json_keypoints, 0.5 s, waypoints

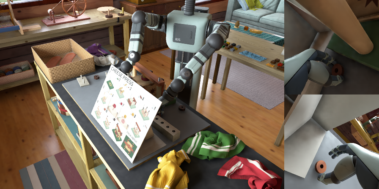R 615 -262 871, 1 0 -100, 70 -72 1, 54, tips 12 6 104, 20 73 105, 6 73 106, -9 34 55. L 621 21 845, 1 1 -100, -60 80 0, 29, tips 12 -15 105, 20 -56 106, 5 -56 106, -8 -34 55. Base. Camera 1566 372 1633, -76 -35 -55, -42 91 0
{"right": {"points": [614.3, -262.4, 990.8, 589.6, -235.6, 870.6, 641.2, -289.0, 871.0], "thumb": [12.1, 5.9, 104.2], "index": [20.4, 72.7, 105.3], "middle": [5.5, 72.9, 105.6], "ring": [-8.8, 33.6, 55.2]}, "left": {"points": [619.2, 20.0, 964.7, 606.4, 40.5, 844.7, 635.4, 1.4, 844.8], "thumb": [12.3, -14.8, 105.2], "index": [20.2, -56.2, 105.9], "middle": [5.0, -56.0, 105.7], "ring": [-8.0, -33.7, 55.4]}, "base": [0.0, 0.0, 0.000]}

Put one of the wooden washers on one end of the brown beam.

{"right": {"points": [614.2, -262.0, 990.7, 589.4, -235.3, 870.4, 641.1, -288.6, 870.9], "thumb": [12.1, 6.2, 104.2], "index": [20.4, 72.9, 105.3], "middle": [5.5, 73.0, 105.6], "ring": [-8.4, 34.0, 54.7]}, "left": {"points": [619.5, 20.5, 988.2, 612.5, 32.9, 868.3, 629.2, 10.4, 868.2], "thumb": [14.3, -35.8, 100.2], "index": [19.1, -47.4, 103.2], "middle": [5.1, -46.5, 102.4], "ring": [-8.0, -33.7, 52.0]}, "base": [0.0, -0.1, 0.000]}
